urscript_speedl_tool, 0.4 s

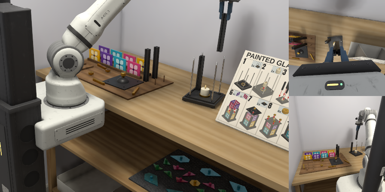R 349 258 1495, 8 98 16, 87 1 -49, 20. Base. Camera 626, 2 39 92, 100 -6 0

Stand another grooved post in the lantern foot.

speedl(in_tool([-0.001, 0.004, 0.005, 0.01, 0.00, -0.02]), a=5)
rq_move(235)
set_base([0.000, 0.000, 0.000])
